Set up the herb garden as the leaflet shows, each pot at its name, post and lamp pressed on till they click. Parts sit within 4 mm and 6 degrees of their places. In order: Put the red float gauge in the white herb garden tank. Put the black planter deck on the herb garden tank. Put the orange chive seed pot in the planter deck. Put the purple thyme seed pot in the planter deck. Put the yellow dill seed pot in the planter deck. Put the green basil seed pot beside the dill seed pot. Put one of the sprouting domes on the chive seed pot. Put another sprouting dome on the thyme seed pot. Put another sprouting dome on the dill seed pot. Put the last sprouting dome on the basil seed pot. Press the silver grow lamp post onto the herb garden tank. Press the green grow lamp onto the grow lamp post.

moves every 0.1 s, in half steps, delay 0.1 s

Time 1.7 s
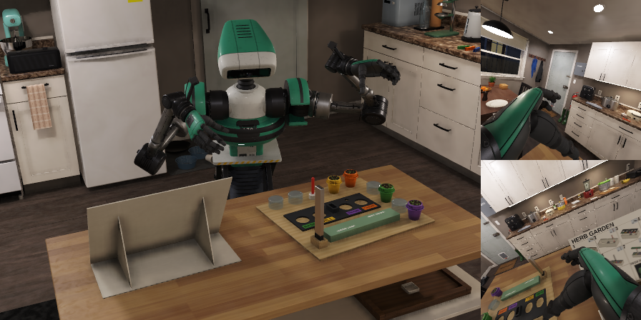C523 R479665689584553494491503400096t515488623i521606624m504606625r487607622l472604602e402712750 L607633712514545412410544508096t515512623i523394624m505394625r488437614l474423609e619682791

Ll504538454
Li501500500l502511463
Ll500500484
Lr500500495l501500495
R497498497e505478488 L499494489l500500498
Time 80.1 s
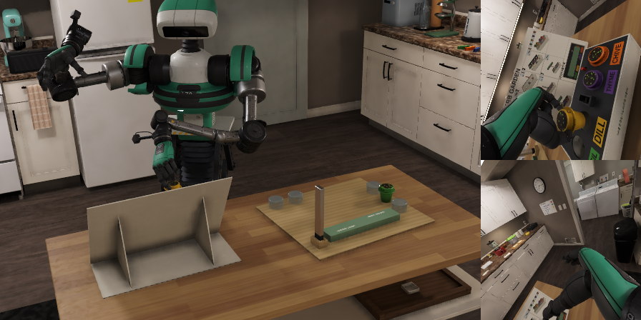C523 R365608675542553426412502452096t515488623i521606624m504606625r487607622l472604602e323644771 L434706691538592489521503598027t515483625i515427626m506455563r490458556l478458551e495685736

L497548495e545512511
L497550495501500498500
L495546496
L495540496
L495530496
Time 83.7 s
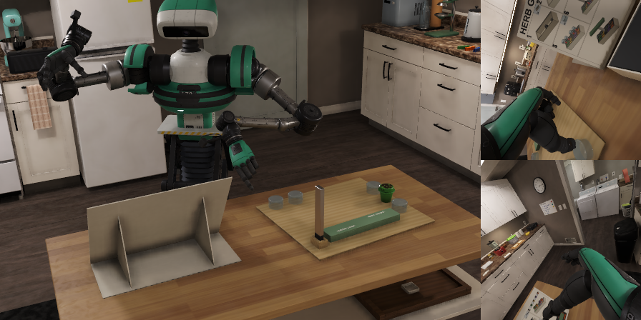C523 R365608675542553426412502452096t515488623i521606624m504606625r487607622l472604602e323644771 L505710699542591503490502599050t515498624i515408626m506457574r490460566l479461559e551674760

L613504508500484497500
L613504505500484497500
L611506504500484497500
L611510507501484498500
L613512508500484500500
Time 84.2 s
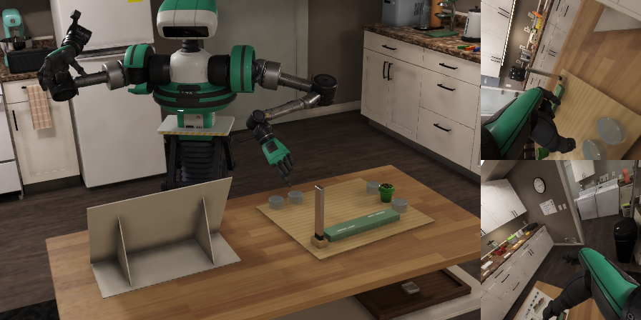C523 R365608675542553426412502452096t515488623i521606624m504606625r487607622l472604602e323644771 L535710702543590508477502597050t515498624i515408626m506457574r490460566l479461559e566647774

L616512508500484500500
L616512508500484497500
L616512508500484497500
L616512508500486497500
L617510509500486497500
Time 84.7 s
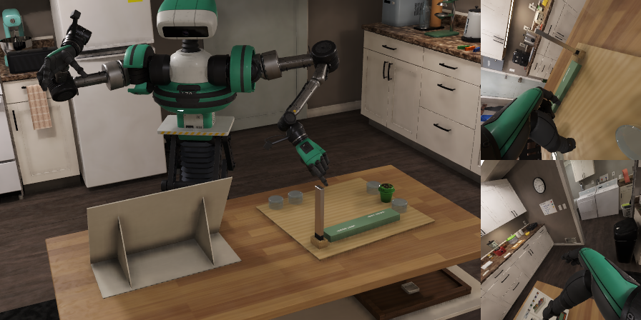C523 R365608675542553426412502452096t515488623i521606624m504606625r487607622l472604602e323644771 L565712706541590514464502593050t515498624i515408626m506457574r490460566l479461559e566622782

L616512510500484497500
L614512509501484498500
L614512509501484498500
L614512509500486497500
L613512508500484497500
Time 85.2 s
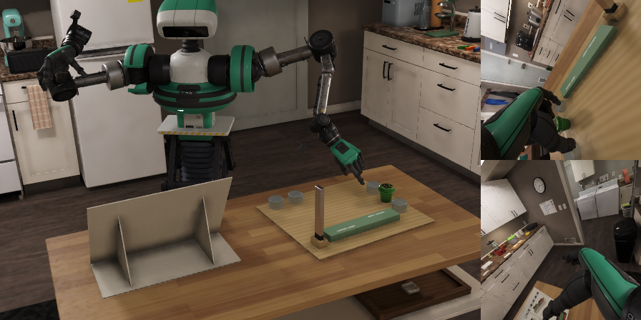C523 R365608675542553426412502452096t515488623i521606624m504606625r487607622l472604602e323644771 L595714709540589520452502588050t515498624i515408626m506457574r490460566l479461559e564616785

L607512508500482497500
L596514507500486497500
L576518506500492497500
L547518503500496500500
L518510500
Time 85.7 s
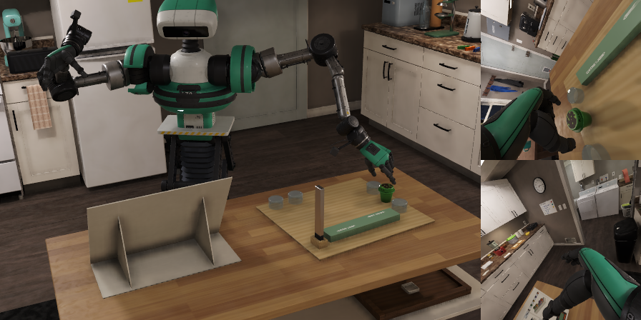C523 R365608675542553426412502452096t515488623i521606624m504606625r487607622l472604602e323644771 L618717712539589524443503582050t515498624i515408626m506457574r490460566l479461559e565620783

hold
hold
hold
L494504498
hold
hold
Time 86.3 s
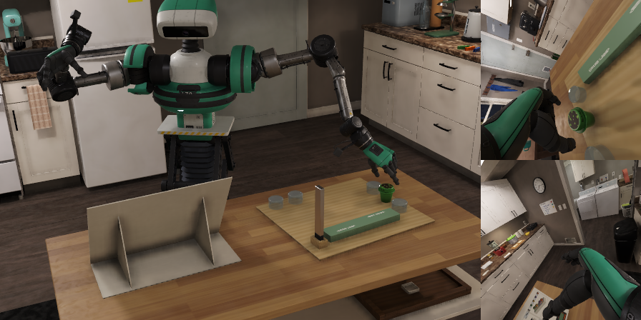C523 R365608675542553426412502452096t515488623i521606624m504606625r487607622l472604602e323644771 L619717712539589523443503582050t515498624i515408626m506457574r490460566l479461559e565620783

L494504498
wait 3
L496514499t500494500i500503500
L496524499
L496532499i500503500
L494532498t500495500i500503500
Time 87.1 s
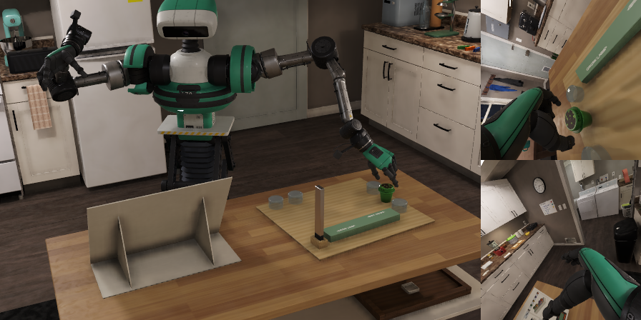C523 R365608675542553426412502452096t515488623i521606624m504606625r487607622l472604602e323644771 L619721712539589523443503582044t515493624i515411626m506457574r490460566l479461559e566623783

L494530498t500495500i500503500
L496524499i500504500
Lt500496500i500503500
Lt500497500i500504500
L494502498t500497500i500504500
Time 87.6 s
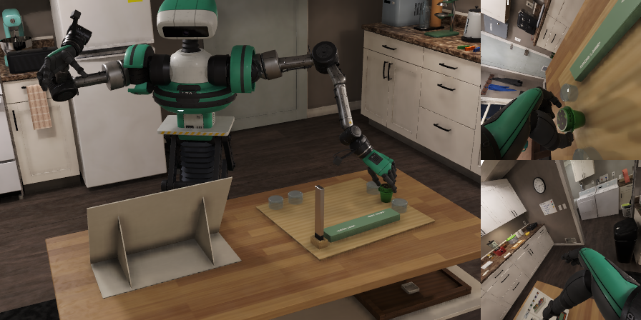C523 R365608675542553426412502452096t515488623i521606624m504606625r487607622l472604602e323644771 L619726712539589523443503582035t515487624i515416626m506457574r490460566l479461559e567626782

Lt500497500i500504500
Lt500497500i500504500
Lt500497500i500505500
Lt500497500i500505500
Lt500496500i500506500
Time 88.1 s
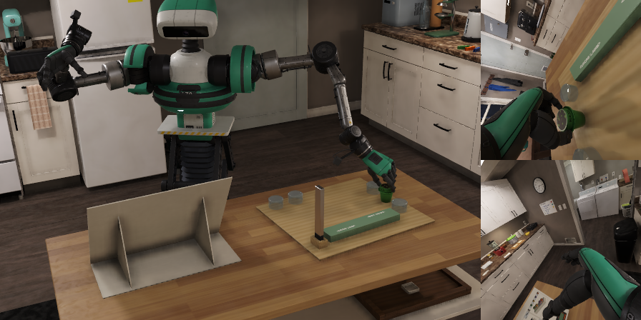C523 R365608675542553426412502452096t515488623i521606624m504606625r487607622l472604602e323644771 L618726712539589523443503582028t515483624i515423626m506457574r490460566l479461559e567626782

Lt501500500i500502500
Lt501495499i501506499m500500499r500500499
Lt501490498i501510498m500500497r500500497l500500497
Lt500486498i501513498
Li501512498m500500497r500500497l501500497
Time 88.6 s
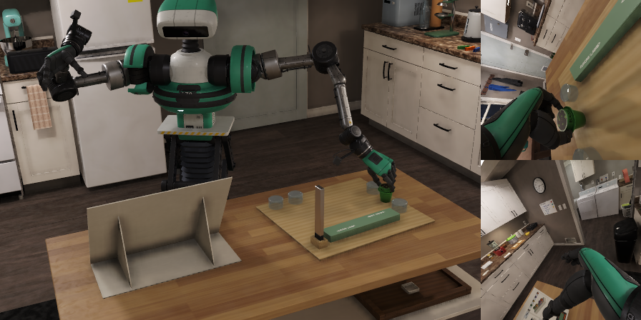C523 R365608675542553426412502452096t515488623i521606624m504606625r487607622l472604602e323644771 L618726712539589523443503582026t515482624i515425625m506457572r490460563l479461557e567626782

Lt500486498i501513498m500500497r500500497l501499498
Lt501487498m500500497l501499498
L496500499m500500497r500500497l500500498
Lm500500497l500500498
Lm500500497r500499497l500500498
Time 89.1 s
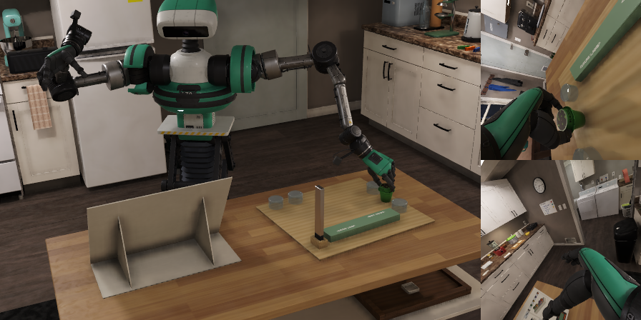C523 R365608675542553426412502452096t515488623i521606624m504606625r487607622l472604602e323644771 L619725712539589523443503582026t515481624i515425625m506456567r490460560l479460554e567626782

hold
Lm500500497r500499498l500499498
hold
L497490497
L497470497m500499499r500499499l500499499
L491444495
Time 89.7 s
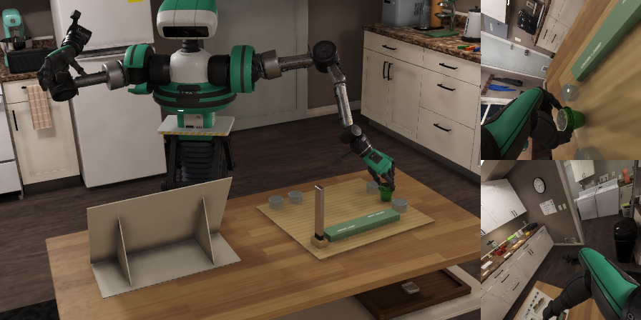C523 R365608675542553426412502452096t515488623i521606624m504606625r487607622l472604602e323644771 L619723712539589523443503582026t515481624i515425625m506456563r490459557l478459551e566624783

L479426493
L455426486500504500500r499498499
L421444476502510501500
L395468467502516501500
L384482464502518501500
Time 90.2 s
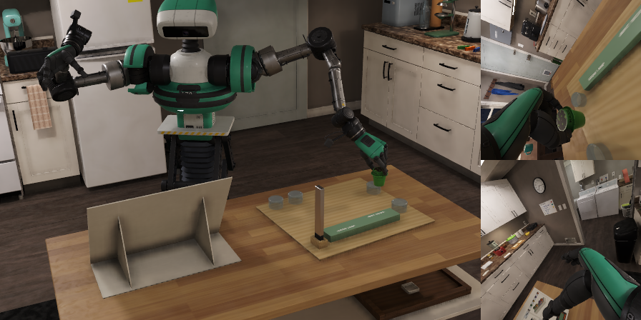C523 R365608676542553426412502452096t515488623i521606624m504606625r487607622l472604602e323644771 L605707708540589520449504586026t515481624i515425625m506456563r490457556l478458551e563613786

L383490463502518501500
L383492463502518501500
L381494461502518501500
L380494460502518501500
L380494460500518500500
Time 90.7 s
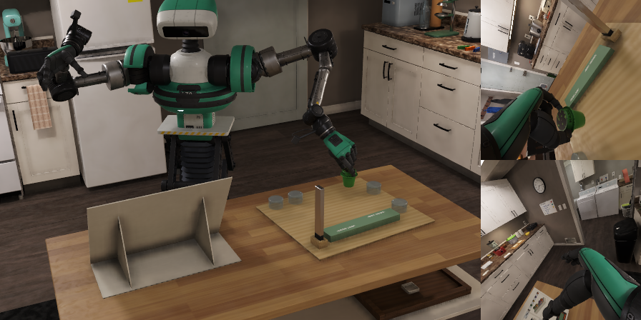C523 R365608675542553426412502452096t515488623i521606624m504606625r487607622l472604602e323644771 L577704700543589514463503593026t515481624i515425625m506456563r490457556l478458551e565617784

L378494459500520500500
L375494456500520500500
L375496454499520502500
L374496455499520502500
L374498461500520500500
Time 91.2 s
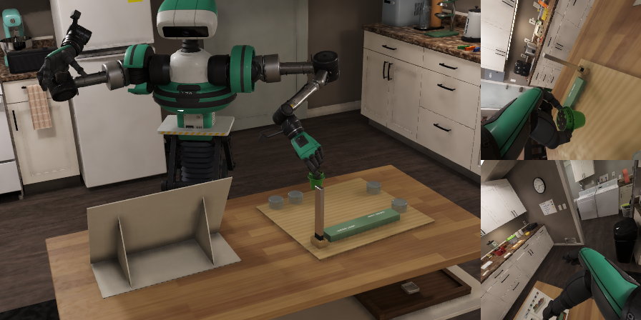C523 R365608675542553426412502452096t515488623i521606624m504606625r487607622l472604602e323644771 L548701691544590507478503597026t515481624i515425625m506456563r490457556l478458551e567640776

L372498472500520500500
L372500482500518500500
L373502493500518500500
L375506503500518500500
L379506509500518500500
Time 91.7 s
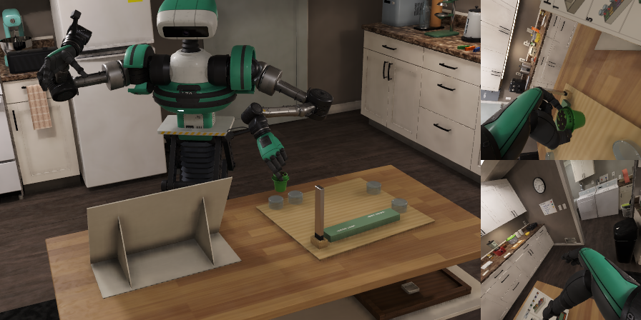C523 R365608675542553426412502452096t515488623i521606624m504606625r487607622l472604602e323644771 L518700690544590500494503600026t515481624i515425625m506456563r490457556l478458551e555669763

L379508511500516500500
L379506511500516500500
L379506511502518501500
L379506511502518501500
L379506511500518500500
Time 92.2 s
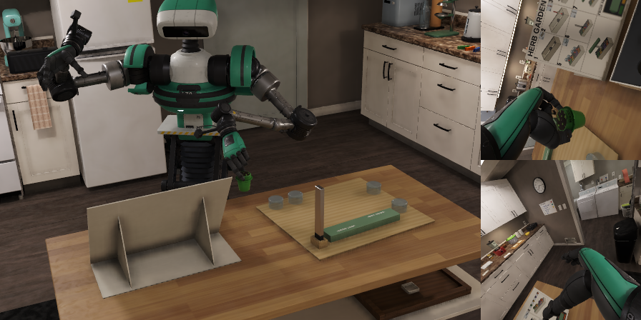C523 R365608675542553426412502452096t515488623i521606624m504606625r487607622l472604602e323644771 L488700693544589493510502599026t515481624i515425625m506456563r490457556l478458551e537682750

L380506513500518500500
L380504513500518503500
L382506511500518503500
L385508511502518501500
L406518507500516500500
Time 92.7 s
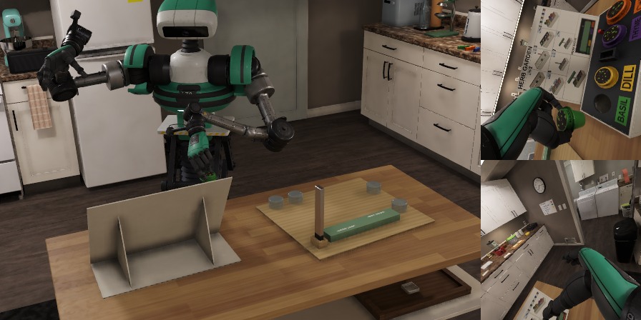C523 R365608675542553426412502452096t515488623i521606624m504606625r487607622l472604602e323644771 L459701697543589487526502597026t515481624i515425625m506456563r490457556l478458551e516688742

L435532503e505508509
L465536502
L483522499
hold
hold
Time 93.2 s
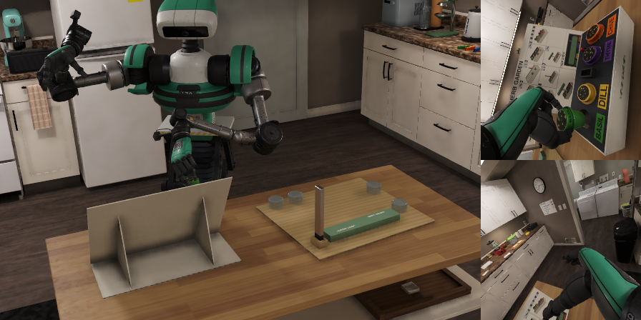C523 R365608675542553426412502452096t515488623i521606624m504606625r487607622l472604602e323644771 L450706698542589485529503596026t515481624i515425625m506456563r490457556l478458551e510689741

hold
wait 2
L498506496
L499506494
hold
hold
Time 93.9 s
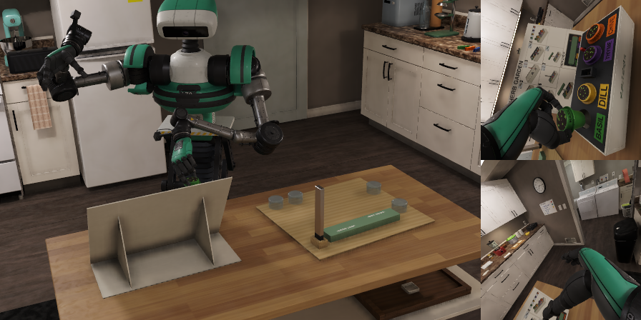C523 R365608675542553426412502452096t515488623i521606624m504606625r487607622l472604602e323644771 L450706698542590485529503596026t515481624i515425625m506456563r490457556l478458551e511689741

hold
L495518493503500500500
L494534492504500498500
L495548493
L497550495
L497548497
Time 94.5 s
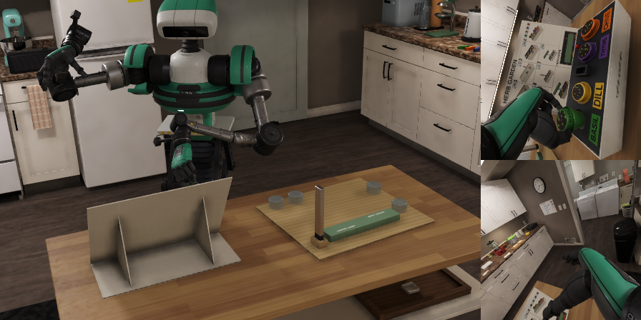C523 R365608675542553426412502452096t515488623i521606624m504606625r487607622l472604602e323644771 L450714697543589486530501596026t515481624i515425625m506456563r490457556l478458551e511691743

L495540496
L495530496
L495522496
L495514496
hold
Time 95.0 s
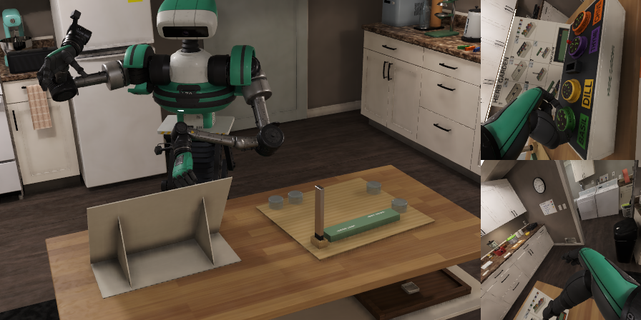C523 R365608675542553426412502452096t515488623i521606624m504606625r487607622l472604602e323644771 L450720697543589486530501596026t515481624i515425625m506456563r490457556l478458551e512693745

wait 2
Lt501494499i501506499
L497506497t500499500i500501500
Lt500501500i500499500
L495504496t500502500i500498500
Lt500502500i500498500
Lt500503500i500498500
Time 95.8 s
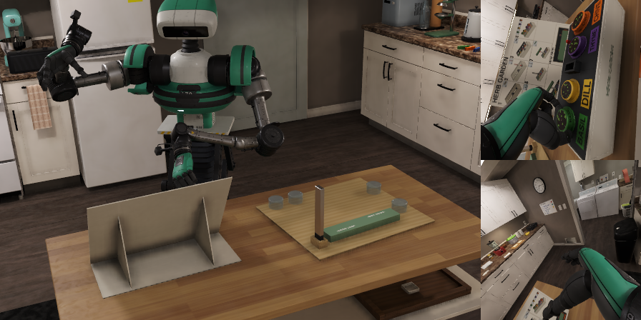C523 R365608675542553426412502452096t515488623i521606624m504606625r487607622l472604602e323644771 L450720697543589486530501596030t515484624i515422626m506456563r490457556l478458551e512693745

L498504496t500508500i500493500m500501504r500502504l500501503
Lt500507500m500500506r500501504
Lm500500506r500502507l501502506
Lm500500506r500500504l500501503
L497492497t500504500i500496500m500501505r500500503l500500503
L500470497t500509500i500490500r500500502l500500502
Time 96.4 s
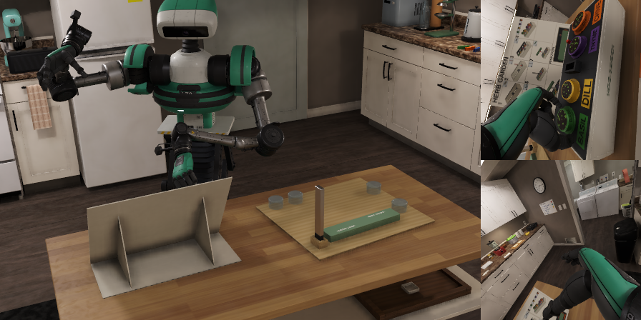C523 R365608675542553426412502452096t515488623i521606624m504606625r487607622l472604602e323644771 L450720697543589486530501596040t515491624i515416626m506456571r490459562l478460556e512693745

L518458500500496500500t500509500m500500502r500500502
L549464504500488500500r500500502e577482517
L578482513500482500500r500500502l501500501e603484533
L598494516500476500500r500501501e615482549
L607504518503474500500r500501501e622480560
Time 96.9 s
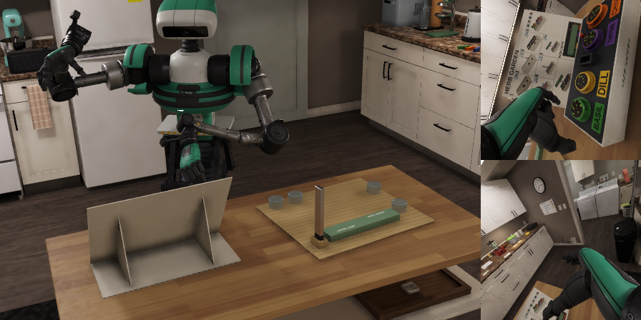C523 R365608675542553426412502452096t515488623i521606624m504606625r487607622l472604602e323644771 L462712700543589489521502598055t515501624i515406626m506457574r490459565l478460558e522690747

L608504517502474501500l500501501e626468568
L608506517500474500500
L608506517501474498500
L608508517501472498500
L608506517501472498500
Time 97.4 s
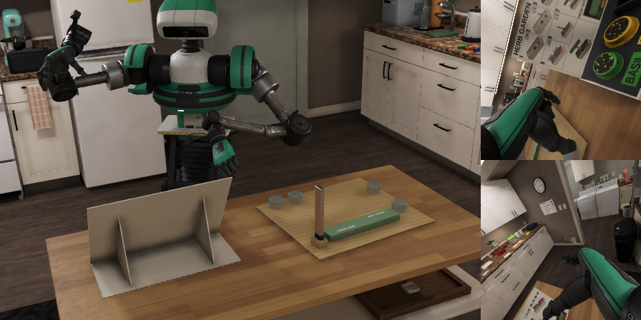C523 R365608675542553426412502452096t515488623i521606624m504606625r487607622l472604602e323644771 L490712705544590499499502600055t515501624i515406626m506457574r490460566l478461559e543684759

L609506515500472500500e619386583
L609506515500474500500e614356579
L607506516500474500500e602330574
L604508516501474498500
L603508513500476497500
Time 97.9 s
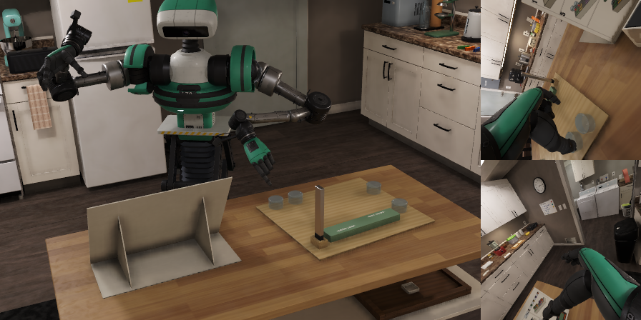C523 R365608675542553426412502452096t515488623i521606624m504606625r487607622l472604602e323644771 L519712711543590508477502597055t515501624i515406626m506457574r490460566l478461560e562661772

L603512513498476499500
L605514514500474500500
L607516516501474498500
L610516518501474498500
L612514518500474497500
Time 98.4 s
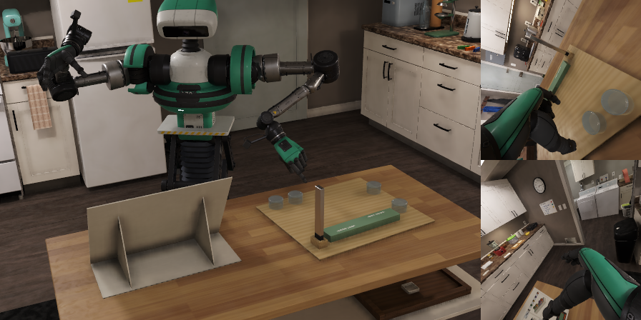C523 R365608675542553426412502452096t515488623i521606624m504606625r487607622l472604602e323644771 L547715717540590517457502590055t515501624i515406626m506457574r490460566l478461560e566625779

L611514517500474497500
L610516518500474500500
L610516518500474500500
L610516518500476497500
L608516517500476497500
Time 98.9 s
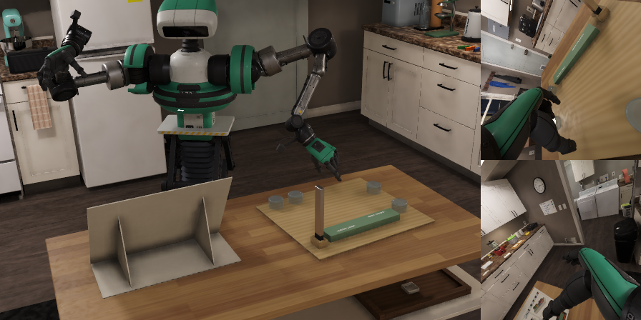C523 R365608675542553426412502452096t515488623i521606624m504606625r487607622l472604602e323644771 L576718724535590526437502578055t515501624i515406626m506457574r490460566l478461560e563612783

L608518517501476498500
L607516518500474500500
L601518519500472500500
L589518514498474499500
L569520511500484497500
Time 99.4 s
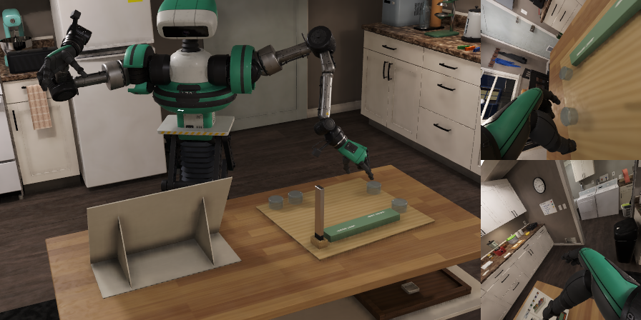C523 R365608675542553426412502452096t515488623i521606624m504606625r487607622l472604602e323644771 L603721729528590533421502561055t515501624i515406626m506457574r490460566l478461560e563614783

L543516507
L517510501
L500504497500500500500
hold
hold
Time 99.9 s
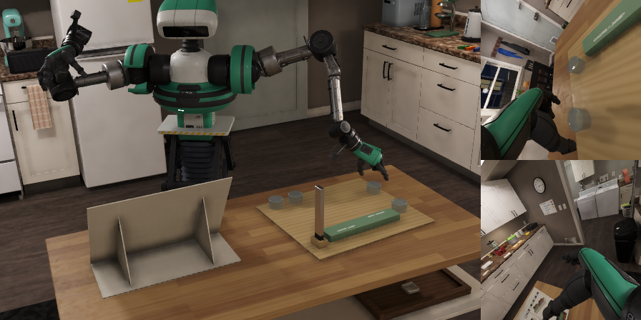C523 R365608675542553426412502452096t515488623i521606624m504606625r487607622l472604602e323644771 L612724731527590534418503558055t515501624i515406626m506457574r490460566l478461560e564615783

L495502496
hold
hold
L495500496
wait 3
L496516499t500495500i500504500
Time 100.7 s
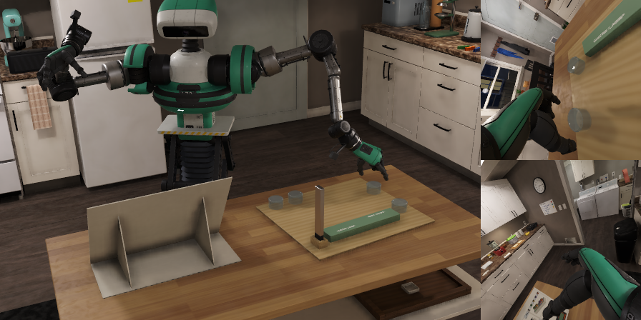C523 R365608675542553426412502452096t515488623i521606624m504606625r487607622l472604602e323644771 L612723731527590534418503558055t515501624i515406626m506457574r490460566l478461560e564615783

L496530499
L496542499t500495500i500504500
L496542499t500495500i500504500
L494538498t500495500i500504500
L494530498t500495500i500504500
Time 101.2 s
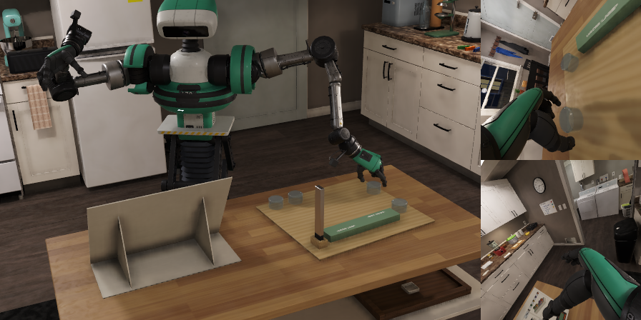C523 R365608675542553426412502452096t515488623i521606624m504606625r487607622l472604602e323644771 L612732731527590534418502558044t515493624i515413626m506457574r490460566l478461560e566622781

L494518498t500496500i500504500
L496508499t500496500i500504500
Lt500496500i500504500
Lt500496500i500504500
Lt500497500i500505500
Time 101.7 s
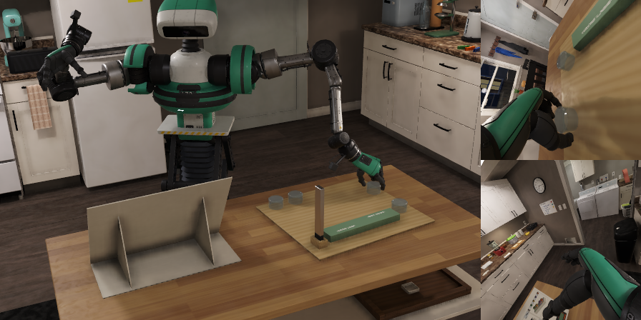C523 R365608675542553426412502452096t515488623i521606624m504606625r487607622l472604602e323644771 L612734731527590534418503558035t515487624i515418626m506457574r490460566l478461560e566624781

Lt500497500i500505500
Lt500497500i500501500
Li500503500
Lt501493499i501508499m500500498r500500498l501499498
Lt501489499i501512499m500500497r500500497
Lm500500497l501499497
Lt501487498i501513498m500500497r500500497
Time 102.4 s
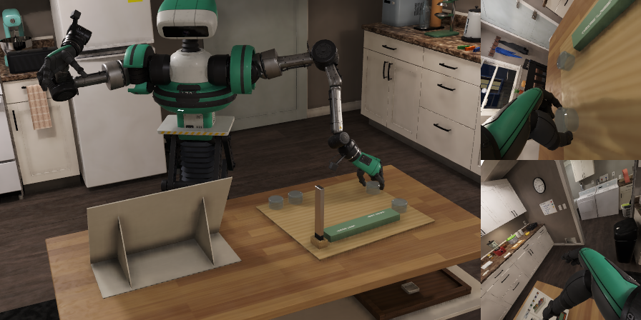C523 R365608675542553426412502452096t515488623i521606624m504606625r487607622l472604602e323644771 L612734731527590534418503558031t515485624i515422626m506456571r490460563l479460557e566624781

Lm500500497r500500497l500500498
L497490497t501488498i501512498m500500497l500500498
L497470497t501489499i501511499m500500497r500500497l500500498
L482452490500502500500i501510499m500500497l500499498
L458450481500506500500m500500497r500499497l500499498
L436458473500514500500t501490499m500500497l500499498
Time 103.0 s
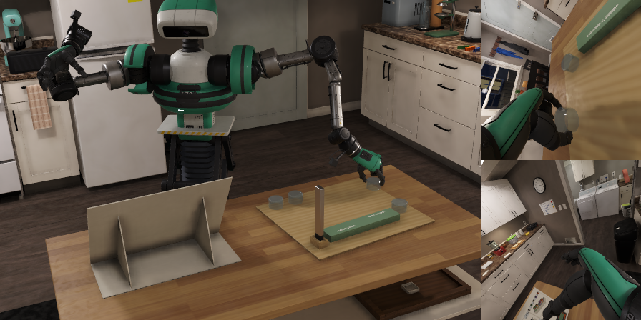C523 R365608675542553426412502452096t515488623i521606624m504606625r487607622l472604602e323644771 L610727730527590533419503558031t515485624i515422626m506456566r490460559l478459554e564617782

L423474467499528502500m500499498r500499498l500499498
L411484463502538501500
L398486457502542501500
L386486452500540500500t500490499m500499499r500499499e494488498
L385486451499540502500
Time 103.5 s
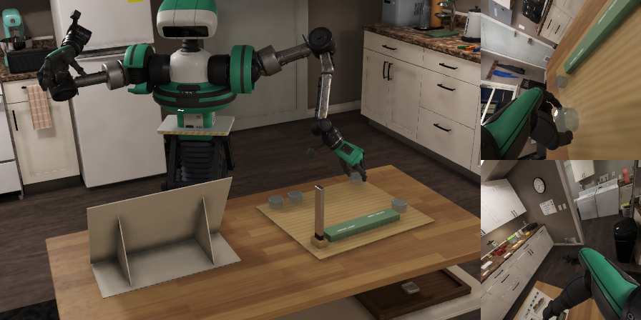C523 R365608675542553426412502452096t515488623i521606624m504606625r487607622l472604602e323644771 L589720722536590525438503579031t515485624i515422626m506455564r490459557l478458551e563613783

L385486451499540502500
L384484448499542502500
L384486448500542500500
L384488448499542502500
L383488447497542500500
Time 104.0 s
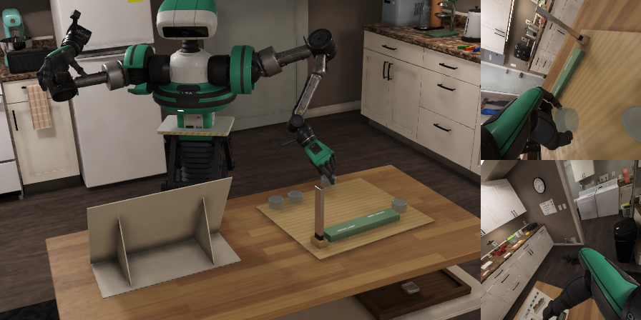C523 R365608675542553426412502452096t515488623i521606624m504606625r487607622l472604602e323644771 L562715710542590511470503595032t515485624i515422626m506455563r490458556l478458551e564617781

L381488446497542500500
L380488445497542500500
L380488445497542500500
L378488443497544500500
L378488443497544500500
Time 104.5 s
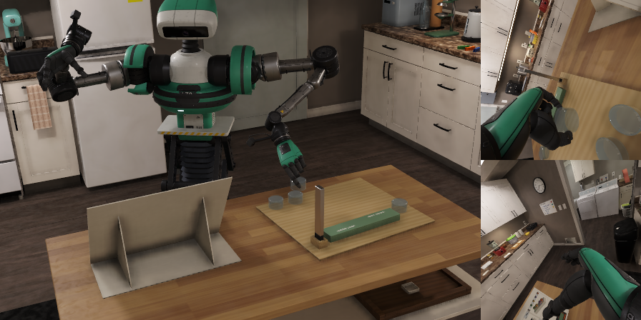C523 R365608675542553426412502452096t515488623i521606624m504606625r487607622l472604602e323644771 L534711698543590494505504600032t515485624i515422626m506455563r490458556l478458551e567638776

L380490445497542500500
L380490447497540500500
L379490455498540499500
L379492465498540499500e479544485
L381492471497540500500e482528488
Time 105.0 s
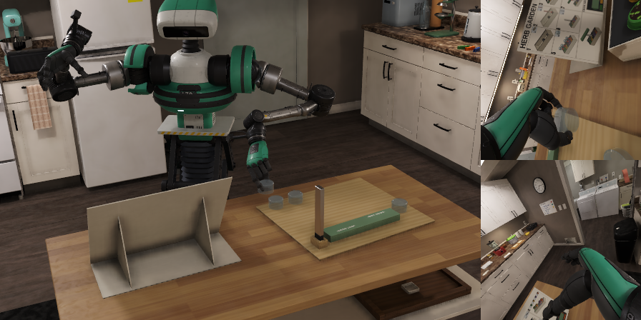C523 R365608675542553426412502452096t515488623i521606624m504606625r487607622l472604602e323644771 L505707688538590479541504591032t515485624i515422626m506455563r490458556l478458551e557671768

L382494480499542502500
L381496487499542502500
L381496487499540502500
L381498487499540502500
L381498487500540500500
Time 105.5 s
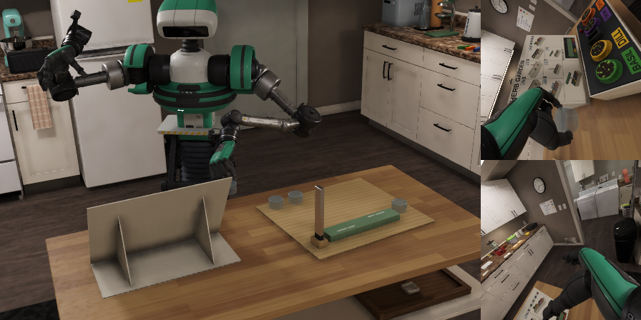C523 R365608675542553426412502452096t515488623i521606624m504606625r487607622l472604602e323644771 L475705684529590466571504571032t515485624i515422626m506455563r490458556l478458551e541682755

L381498487502542501500
L381496487500542503500
L381496487500542503500
L381496487500540503500
L381496484500540503500
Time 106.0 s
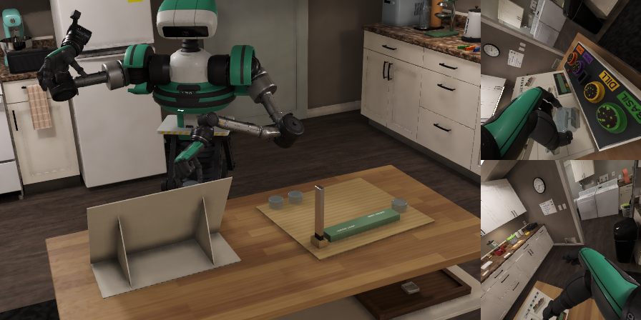C523 R365608675542553426412502452096t515488623i521606624m504606625r487607622l472604602e323644771 L445703681515590458591503541032t515485624i515422626m506455563r490458556l478458551e523685742

L381498484499542502500
L381498484499542502500
L381496484502542501500
L385496485502540501500
L392498486500542503500
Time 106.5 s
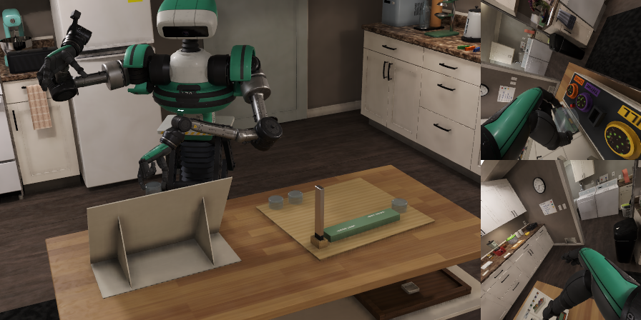C523 R365608675542553426412502452096t515488623i521606624m504606625r487607622l472604602e323644771 L415701678500590455600503506032t515485624i515422626m506455563r490458556l478458551e502680732

L403506485500536503500
L415516484500528503500
L435534488500518503500
L464552491
L485554493
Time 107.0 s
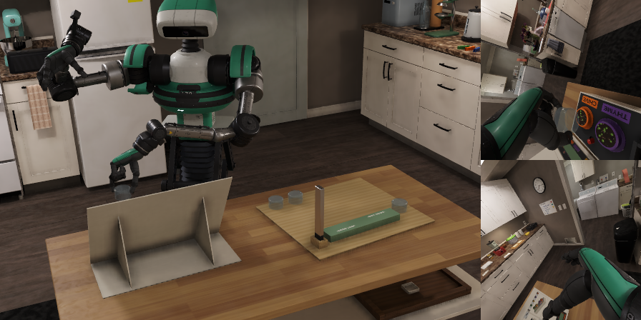C523 R365608675542553426412502452096t515488623i521606624m504606625r487607622l472604602e323644771 L395705677489589456598503481032t515485624i515422626m506455563r490458556l478458551e487677731

hold
hold
L495504493
hold
hold
hold
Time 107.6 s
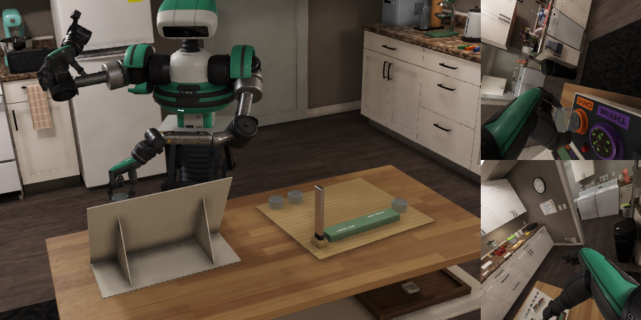C523 R365608675542553426412502452096t515488623i521606624m504606625r487607622l472604602e323644771 L394710676488589456598504481032t515485624i515422626m506455563r490458556l478458551e486679732

L496514489504500498500
L497524487504502495500
L496530486
L495530491501500498500
L494526492
